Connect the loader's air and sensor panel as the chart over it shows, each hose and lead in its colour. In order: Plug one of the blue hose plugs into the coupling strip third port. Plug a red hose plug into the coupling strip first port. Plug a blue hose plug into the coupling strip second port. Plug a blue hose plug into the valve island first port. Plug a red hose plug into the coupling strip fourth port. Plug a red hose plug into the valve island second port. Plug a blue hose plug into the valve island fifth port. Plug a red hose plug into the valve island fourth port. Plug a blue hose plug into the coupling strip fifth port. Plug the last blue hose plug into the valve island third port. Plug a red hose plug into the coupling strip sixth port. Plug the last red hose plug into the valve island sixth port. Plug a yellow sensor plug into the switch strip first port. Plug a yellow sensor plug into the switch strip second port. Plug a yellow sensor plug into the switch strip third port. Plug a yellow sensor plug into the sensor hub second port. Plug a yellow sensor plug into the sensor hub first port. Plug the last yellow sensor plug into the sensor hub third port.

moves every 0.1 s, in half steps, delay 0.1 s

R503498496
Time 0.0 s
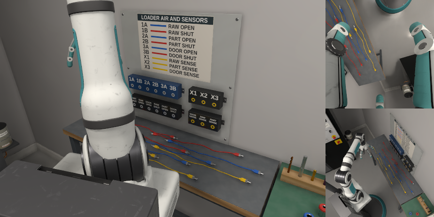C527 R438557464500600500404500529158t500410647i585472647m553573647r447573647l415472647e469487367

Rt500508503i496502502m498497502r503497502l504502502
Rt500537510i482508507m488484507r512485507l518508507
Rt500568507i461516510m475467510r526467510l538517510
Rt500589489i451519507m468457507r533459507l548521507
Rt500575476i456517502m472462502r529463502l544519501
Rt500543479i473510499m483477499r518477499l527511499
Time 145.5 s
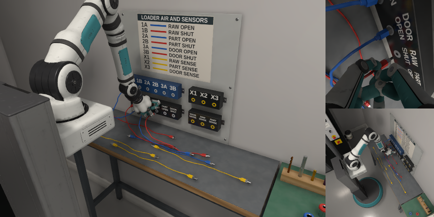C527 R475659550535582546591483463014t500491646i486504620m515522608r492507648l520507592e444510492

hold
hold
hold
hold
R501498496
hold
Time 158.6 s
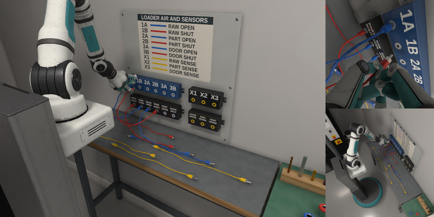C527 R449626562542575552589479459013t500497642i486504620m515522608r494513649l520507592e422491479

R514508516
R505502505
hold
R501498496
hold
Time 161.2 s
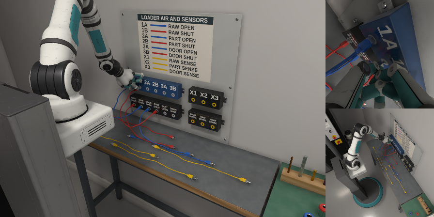C527 R456627572547573549585479451011t500500639i486504620m515522608r492510649l520507592e423497485

Rt500493501
R500498498t500496500
Rt500501497
Rt500506495
Rt500506498
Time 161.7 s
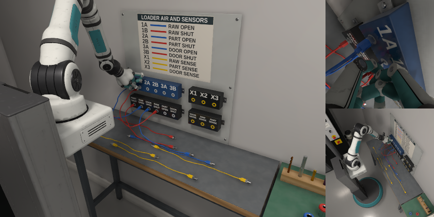C527 R456627572547573549585479451012t500496637i486504620m515522608r493509648l520507592e423496484

Rt500502503
R497498493t500499505
R488498482t500497505
R485498476t500497504
Rt500496504
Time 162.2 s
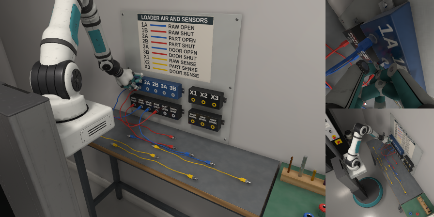C527 R455627570547573549585479451010t500499641i486504620m515522608r494509648l520507592e422495483

Rt500496504
R501500496
Rt500497502
Rt500491505r497504500
Rt500486503r495507501
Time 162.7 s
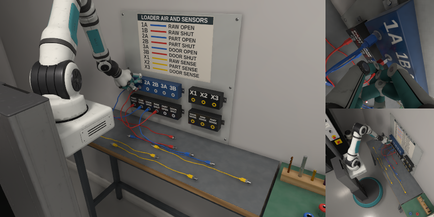C527 R454627569547573549585479451011t500497643i486504620m515522608r494508648l520507592e422495483

Rt500486503
Rt500486503r497505500
Rt500486501r499502498
Rt500497498
Rt500503498r500500499
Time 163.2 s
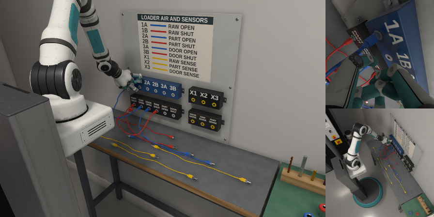C527 R454627569547573549585479451030t500477646i486504620m515522608r489515647l520507592e422495483

Rt500506498
Rt500503500
hold
hold
Rt500499501
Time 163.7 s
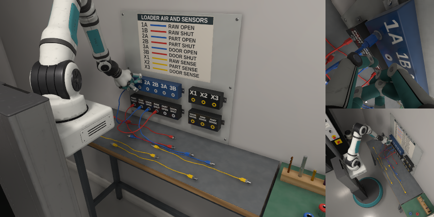C527 R454627569547573549585479451026t500482645i486504620m515522608r489515646l520507592e422495483

hold
hold
hold
hold
hold
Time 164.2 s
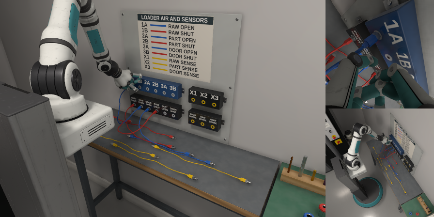C527 R454627569547573549585479451027t500481646i486504620m515522608r489515646l520507592e422495483

R497494492
R494488487
R492486487
R494486487
R497492490
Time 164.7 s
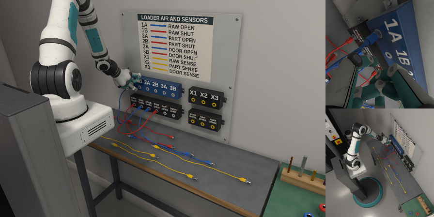C527 R453625567547573549585479451027t500481646i486504620m515522608r489515646l520507592e421493481

hold
hold
R500498498
Rt500505500r501498500
hold
Rt500503500
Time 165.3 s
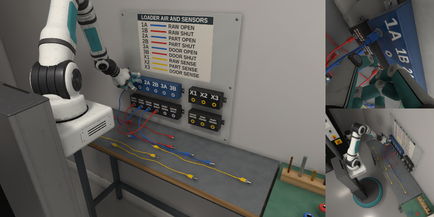C527 R452625567547573549585479451024t500484646i486504620m515522608r490514646l520507592e421493481

hold
hold
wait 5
R501490496
R499482494
R492476487
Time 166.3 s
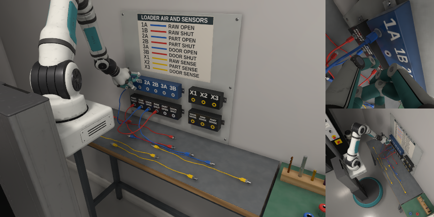C527 R452622566547573549585479451023t500485646i486504620m515522608r490513646l520507592e421492479

R483474479
R481476477
R483480479
R490488484
hold
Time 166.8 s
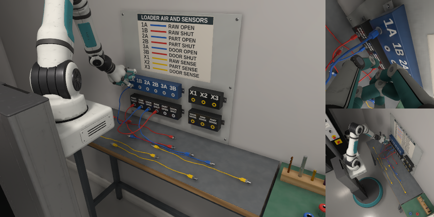C527 R448618562547573550585479451023t500485646i486504620m515522608r490513646l520507592e419487474

hold
hold
Rr501498500
hold
Rr501499500
hold
hold
Rt500501499
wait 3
R494502485500496500500
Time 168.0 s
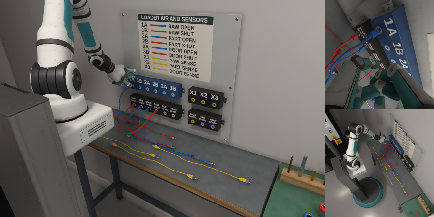C527 R448618562547573549585479451021t500486645i486504620m515522608r491512646l520507592e419487474

R488508470502492498500
R479522448505486497500
R473538435505478497500
R470554431502474498500
R471568433502474498500
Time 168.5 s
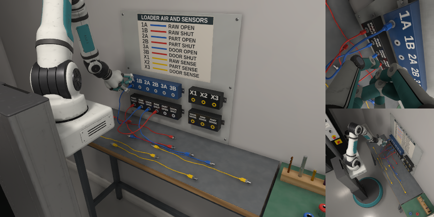C527 R443625551541571557590478463021t500486645i486504620m515522608r491512646l520507592e418487474

R471576435502472498500
R471578437502470500500
R474578442502470500500
R480578446504472501500
R486576456504472499500
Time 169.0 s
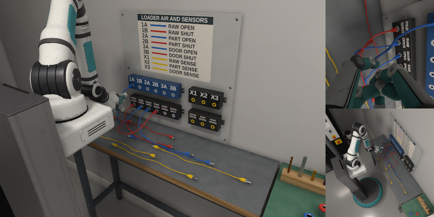C527 R435646535525570567597477488021t500486645i486504620m515522608r491512646l520507592e420503491

R491568468506474499500
R495550479506482501500
R498532486502488500500
R499514492
hold
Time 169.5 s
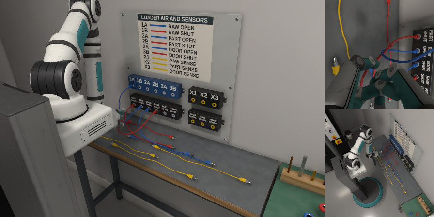C527 R432661528513567573597477504021t500486645i486504620m515522608r491512646l520507592e426519501

hold
hold
R503508507
R506518517
R506524517
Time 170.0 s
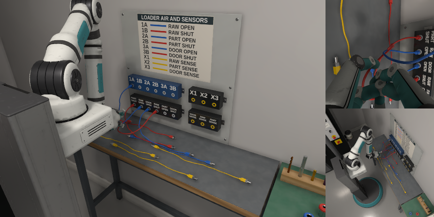C527 R432662530513567573597477504021t500486645i486504620m515522608r491512646l520507592e426521502

R504524515
R503522507
R502514500
R501506496
hold
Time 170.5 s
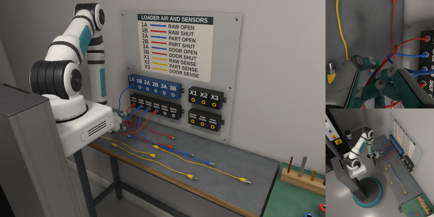C527 R433668533513567573597477504021t500486645i486504620m515522608r491512646l520507592e427526504

hold
hold
Rt500505500r505494499
Rt500508500r505493499
hold
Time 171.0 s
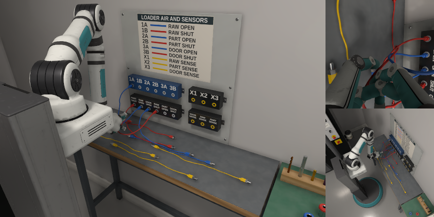C527 R433668533513567573597477504015t500490645i486504620m515522608r494509647l520507592e427526504

Rt500503500
Rt500502500
Rt500503499
hold
hold
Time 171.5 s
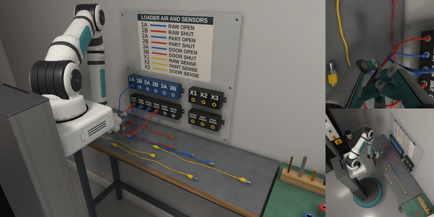C527 R433668533513567573597477504015t500492646i486504620m515522608r494509648l520507592e427526504

hold
R503490492502496500500
R504478486502492500500
R507470483500490500500
R507466481500488500500
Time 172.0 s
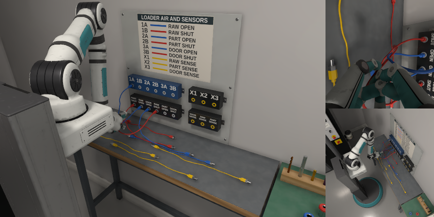C527 R434665531509567574597477509015t500492646i486504620m515522608r494509648l520507592e431522502

R507470483500490500500
R506476485500492500500
R503486490
hold
hold
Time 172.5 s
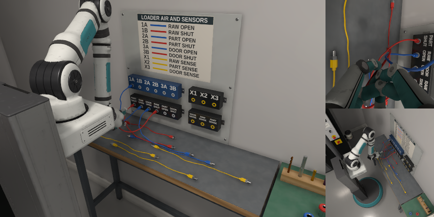C527 R435660528505567574596477514015t500492646i486504620m515522608r494509648l520507592e435517498

hold
hold
R503492492500496500500
R508486485500490500500
R514478474500484500500
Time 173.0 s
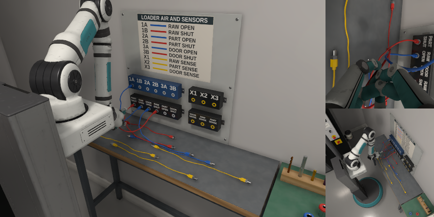C527 R435658527503567574596477518015t500492646i486504620m515522608r494509648l520507592e438516497

R519472464502478502500
R522466459502474502500
R525466455500472500500
R525470453500472500500
R525474451500472500500
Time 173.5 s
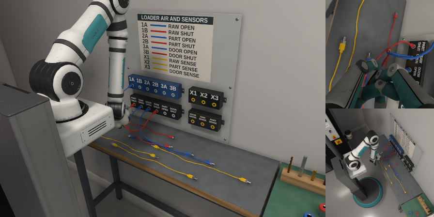C527 R442650515483567572588477542015t500492646i486504620m515522608r494509648l520507592e458508482

R525478453500472500500
R524484457500476502500
R517488468500482502500
R511492479500488500500
R506496489
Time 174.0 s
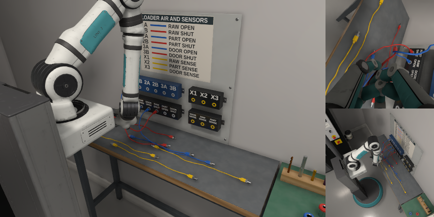C527 R446646507471567568579477556015t500492647i486504620m515522608r494509648l520507592e469503468

R501498496
hold
hold
hold
hold
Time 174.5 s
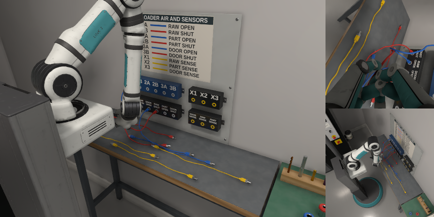C527 R446646506471567568579477557015t500492647i486504620m515522608r494509648l520507592e470503468

hold
hold
hold
hold
hold
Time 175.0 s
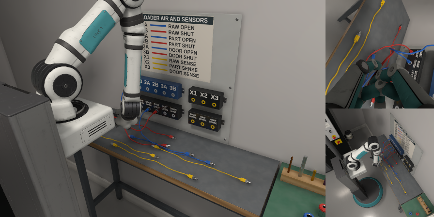C527 R446646506471567568579477557015t500492647i486504620m515522608r494509648l520507592e470503468

R505498493500498500500
R512500488500496500500
R523500479500494500500
R530502472500492500500
R535506469500490500500
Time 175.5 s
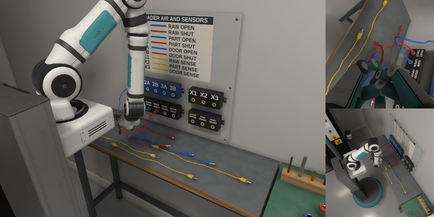C527 R451647503468567567577477560015t500491647i486504620m515522608r495509648l520507592e474503463

R534512473500488500500
R529522484500488500500
R521530495500488500500
R511538506500488500500
R502544516500488500500
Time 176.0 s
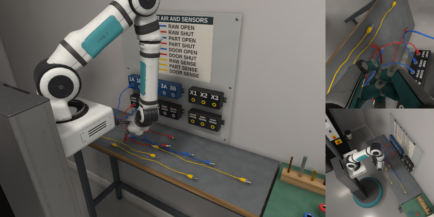C527 R457654500460567563569477569015t500491647i486504620m515522608r495509648l520507592e482510460

R494542525500492500500
R490536529500494500500
R488532529500496498500
R488528527500498498500
R491520519500498500500
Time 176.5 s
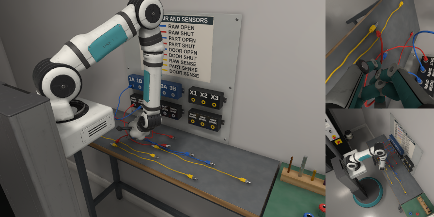C527 R455665508457567560565477573015t500491647i486504620m515522608r495509648l520507592e483521470

R494510511
R497504504
R500500500
hold
hold
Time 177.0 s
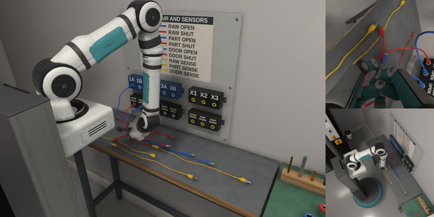C527 R454666509456567560564477573015t500491647i486504620m515522608r495509648l520507592e482523472

R499498510500506500500
R497500522500514500500
R493502533500524500500
R492502541500528500500
R495508536502526498500
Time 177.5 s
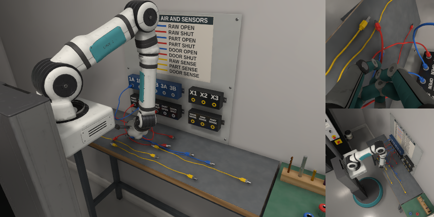C527 R453667518467567567577477560015t500491647i486504620m515522608r495509648l520507592e477523478

R496514526502520498500
R498514512500512500500
R499512504
hold
R500502498
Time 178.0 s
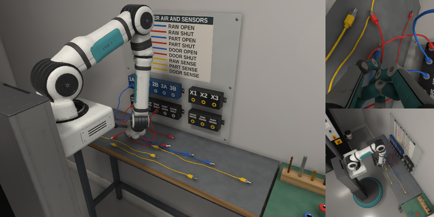C527 R453670521473567569581477554015t500491647i486504620m515522608r495509648l520507592e475527483

hold
hold
R501492494
R505484493
R510476489
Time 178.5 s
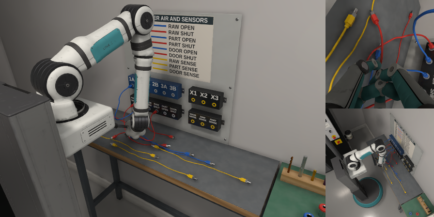C527 R454669521473567569581477554015t500491647i486504620m515522608r495509648l520507592e475525482

R512470486
R513468484
R513468484
R510476487
R507484491
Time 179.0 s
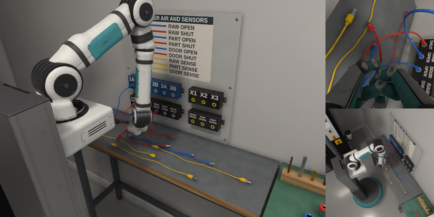C527 R457662517473567569581477554015t500491647i486504620m515522608r495509648l520507592e476518476

R503490494
hold
hold
hold
R499500510500502500500
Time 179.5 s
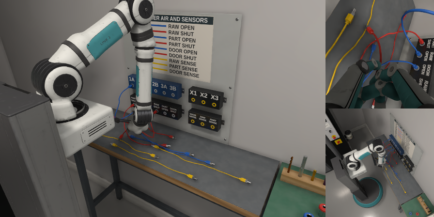C527 R457660517473567569581477554015t500491647i486504620m515522608r495509648l520507592e476517475

R495500523500506500500
R491502535500508500500
R490504543502510500500
R492506541502508500500
R493512531500506500500
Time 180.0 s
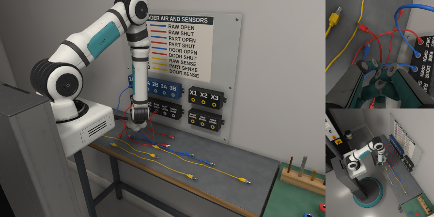C527 R455662528478567571585477548015t500491647i486504620m515522608r495509648l520507592e470518482

R496522514500504500500
R496530499
R496532487
R495528477500496500500
R496524469500494500500
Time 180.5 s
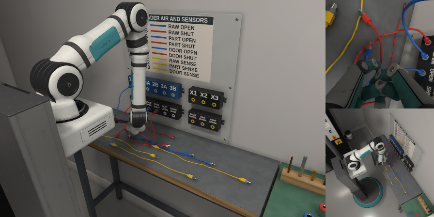C527 R454670527478567571585478548015t500491647i486504620m515522608r495509648l520507592e471526486

R495522465500492498500
R493524465500492500500
R491522466500492500500
R495522467500492500500
R496522469500494500500
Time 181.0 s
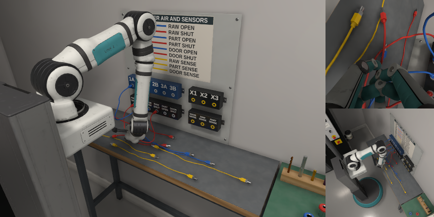C527 R452677518473567569581477554015t500491647i486504620m515522608r495509648l520507592e478534483

R500520472500494500500
R498518473500494500500
R499516478500496500500
R499512482500496500500
R499506490
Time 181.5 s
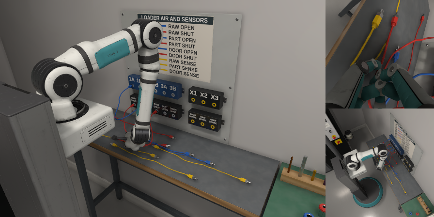C527 R452682512470567568578477558015t500491647i486504620m515522608r495509648l520507592e483539480

hold
hold
hold
hold
R500482498
R501462496
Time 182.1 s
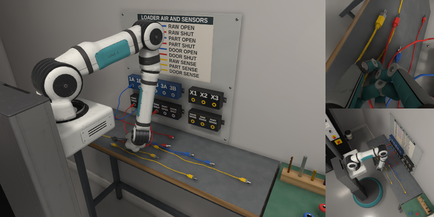C527 R452682512469567568578477558015t500491647i486504620m515522608r495509648l520507592e483538480

R499446496
R498438498
R498434498
R502438500
R510456514500502500500
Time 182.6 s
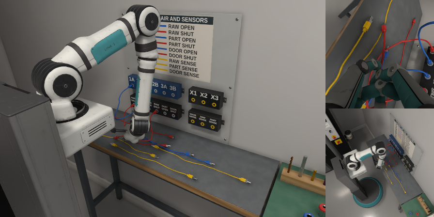C527 R452666511470567568578477558015t500491647i486504620m515522608r495509648l520507592e479521475

R518476529500504500500
R523492536502504502500
R525504534502504500500
R517520519
R509534505
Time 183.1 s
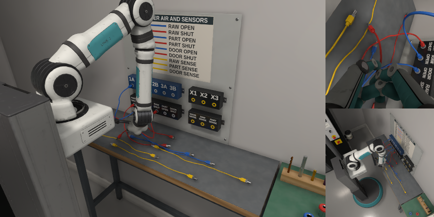C527 R457663520472567569580477556015t500491647i486504620m515522608r495509648l520507592e476520477

R505540497
R503540494500500500500
R501536492500498500500
R501534490
R501534490500498500500
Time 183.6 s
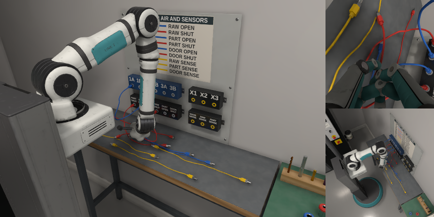C527 R458674519471567568579477556015t500491647i486504620m515522608r495509648l520507592e481531479

R503534490500496500500
R501528492
R501520494
R501510496
hold
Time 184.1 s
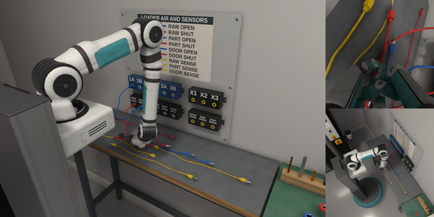C527 R459682517469567568578477558015t500491647i486504620m515522608r495509648l520507592e483539479

hold
hold
R500498498500506500500
R500498500500516500500
R500496500500524500500
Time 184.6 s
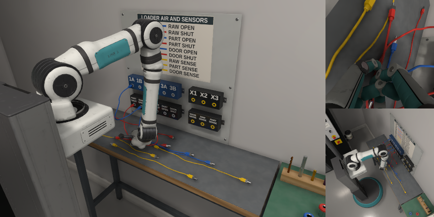C527 R459682517472567569580477555015t500491647i486504620m515522608r495509648l520507592e483539480

R500496500500530500500
R502496502500532498500
R502498502500530498500
R502498500500526500500
R500496498500520500500
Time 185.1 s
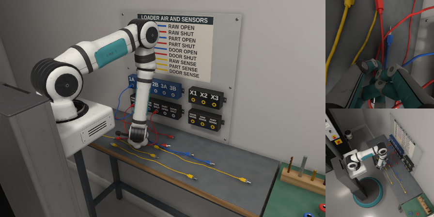C527 R460682518492567573592477531015t500491647i486504620m515522608r494509648l520507592e477539486

hold
R500498498502504500500
hold
hold
hold
